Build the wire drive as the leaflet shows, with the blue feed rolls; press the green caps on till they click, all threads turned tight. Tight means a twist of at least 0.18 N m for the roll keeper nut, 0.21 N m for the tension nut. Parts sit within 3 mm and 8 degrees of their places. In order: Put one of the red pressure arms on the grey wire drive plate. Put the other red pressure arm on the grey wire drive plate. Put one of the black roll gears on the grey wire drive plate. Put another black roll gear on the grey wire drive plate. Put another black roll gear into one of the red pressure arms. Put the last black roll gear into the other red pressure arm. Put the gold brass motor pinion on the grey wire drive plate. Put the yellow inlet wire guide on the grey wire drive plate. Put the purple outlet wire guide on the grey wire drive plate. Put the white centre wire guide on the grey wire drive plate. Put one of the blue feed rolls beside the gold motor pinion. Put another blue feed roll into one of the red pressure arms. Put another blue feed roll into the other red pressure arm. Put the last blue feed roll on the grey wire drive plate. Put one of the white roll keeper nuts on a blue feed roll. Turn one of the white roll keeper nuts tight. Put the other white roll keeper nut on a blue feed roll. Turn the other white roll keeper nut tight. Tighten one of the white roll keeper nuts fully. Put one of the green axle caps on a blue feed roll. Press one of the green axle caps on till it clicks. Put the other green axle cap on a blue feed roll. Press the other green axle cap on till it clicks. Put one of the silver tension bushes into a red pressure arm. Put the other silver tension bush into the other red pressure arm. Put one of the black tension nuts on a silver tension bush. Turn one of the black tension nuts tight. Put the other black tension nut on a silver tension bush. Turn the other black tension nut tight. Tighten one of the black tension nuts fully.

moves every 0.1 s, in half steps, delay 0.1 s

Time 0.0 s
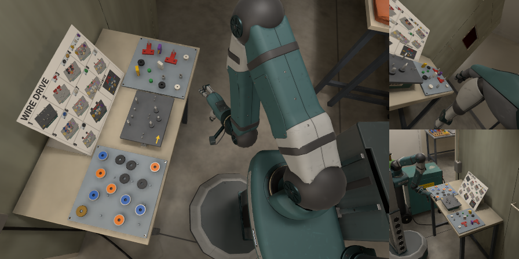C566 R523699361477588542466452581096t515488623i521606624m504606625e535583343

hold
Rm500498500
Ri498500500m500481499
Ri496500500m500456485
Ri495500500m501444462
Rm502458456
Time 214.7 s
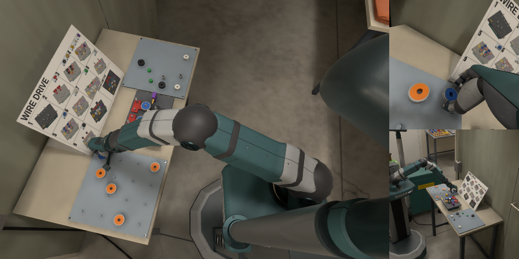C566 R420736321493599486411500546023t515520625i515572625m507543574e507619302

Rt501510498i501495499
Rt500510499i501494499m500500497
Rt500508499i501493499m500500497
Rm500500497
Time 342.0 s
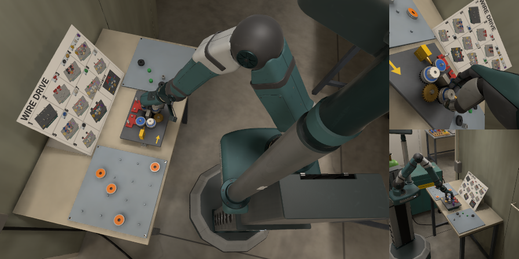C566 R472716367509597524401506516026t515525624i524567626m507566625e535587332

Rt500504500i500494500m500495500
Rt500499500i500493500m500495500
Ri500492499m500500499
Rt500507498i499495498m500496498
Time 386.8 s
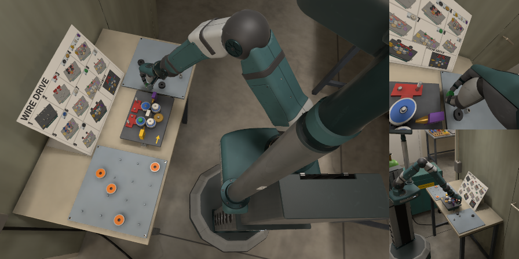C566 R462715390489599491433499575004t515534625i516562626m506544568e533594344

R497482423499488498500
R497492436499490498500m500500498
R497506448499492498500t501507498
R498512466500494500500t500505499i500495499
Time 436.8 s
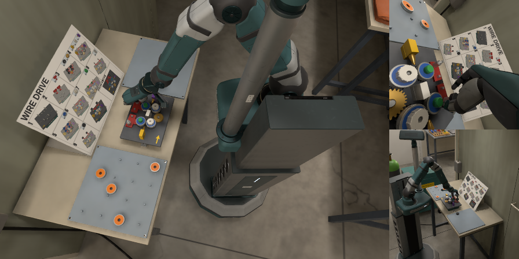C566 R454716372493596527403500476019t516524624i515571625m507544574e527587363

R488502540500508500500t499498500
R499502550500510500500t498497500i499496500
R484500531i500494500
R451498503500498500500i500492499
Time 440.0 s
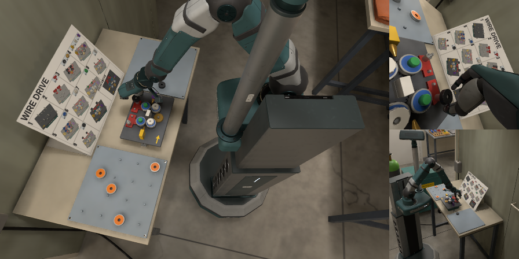C566 R448716377494596528402500479025t510517624i515570625m507544574e525589366

R520498474t507510500
R551500500500502500500t505512500
R540500522498506501500t501504500
R502498532500508500500t499499500
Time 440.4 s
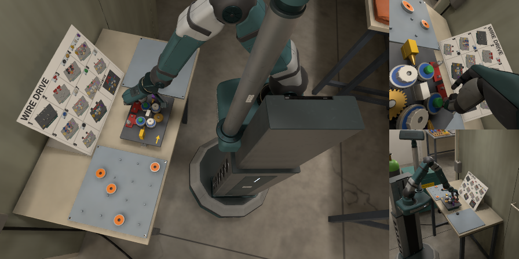C566 R454716372494596528403501476018t517524624i515571626m507544574e527587363

R488502540500508500500t498497500
R499502550500510500500i499496499
R482500535500506500500i499494499
R451498506500498500500i500492499
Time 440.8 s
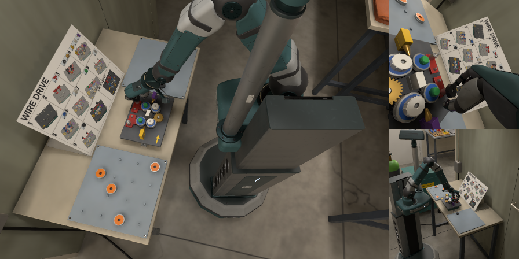C566 R454716379495596528402500481022t516523625i515577626m507544574e527587366

R461500480500494500500i500497500
R501502469500494500500i500500499
R513498462500492500500i500501500
R501498456500492500500t506506499
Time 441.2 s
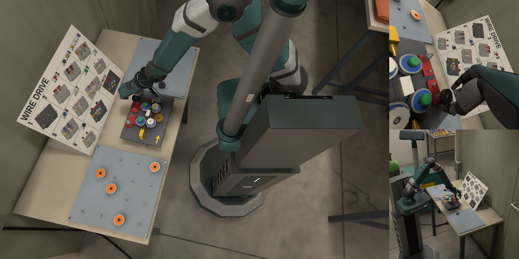C566 R449716377494596528402500479025t510517625i515570625m507544574e525589366

R517500474t506509499
R550500499501502502500t505511499
R540498522498506501500t501505500
R502498532500508500500t499500500
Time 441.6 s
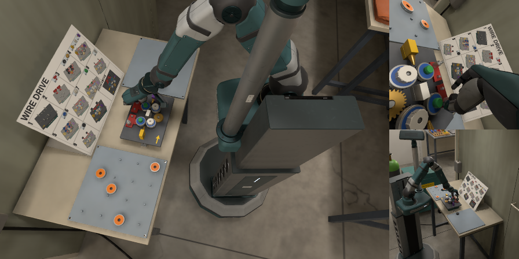C566 R454716372493596528403500476019t516523624i515571625m507544574e527587363

R488502540500508500500t498498501
R498500552500510500500
R497500538t499498500
R481500508500500500500i500492499
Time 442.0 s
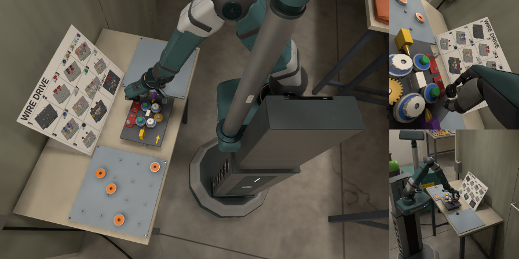C566 R454716379495596528402500481022t515523625i515577626m507544574e527587366

R477500493i500494499
Ri500499500
hold
Ri500502500
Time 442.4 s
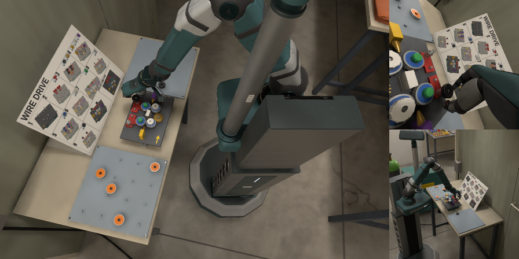C566 R451716380495596528402500481019t515522624i515569625m507544574e526589367

R499500498i500501500
R485500497500498500500
R471500495
R486500486500496500500
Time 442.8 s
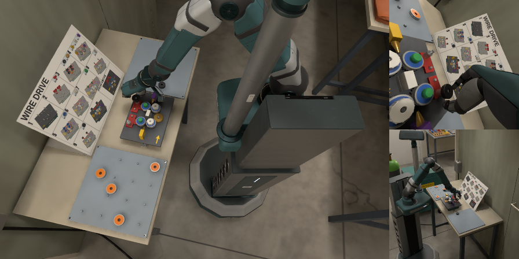C566 R449716380494596528402500481020t515522624i515571625m507544574e525589367

R510498471500494500500t501503500
R512498460500492500500t504506500
R502498455500492500500t508507500
R520500474t509511499
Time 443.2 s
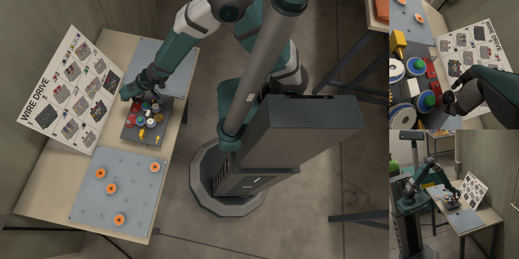C566 R449716375494596528403500477028t509515625i515571625m507544574e525589364

R551500500500502500500t506512499
R540498522500506500500t501504499
R501498530500508500500t499499500
R488502540500508500500t497497500
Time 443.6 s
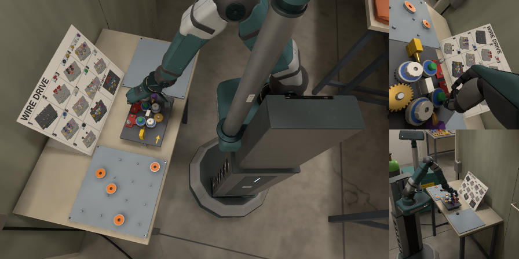C566 R456716373493596528403500477018t518526624i516573625m507544574e528587364

R499502550500510500500
R483500534i499494499
R453500505500498500500i500492499
R461500480500494500500
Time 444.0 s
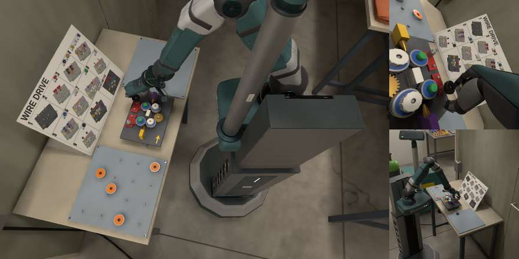C566 R453716380495596527402500482020t515523624i515573625m507544574e527588367

R499502470500494500500i500500501
R510498461500492500500t504504500i500501500
R502498455500492500500t508506500i500501500
R519498472t509509500
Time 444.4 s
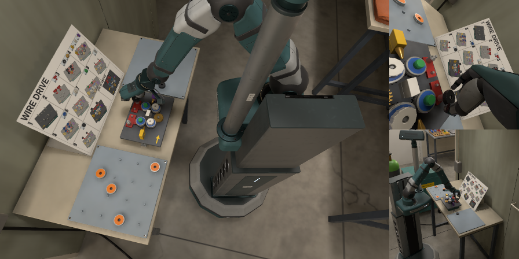C566 R449716375494596528403500477027t509516624i515571626m507544574e525589365

R550500499500502500500t506511499
R540500522500506500500t501504500
R502498532500508500500t499500500
R490502539500508500500t498498500
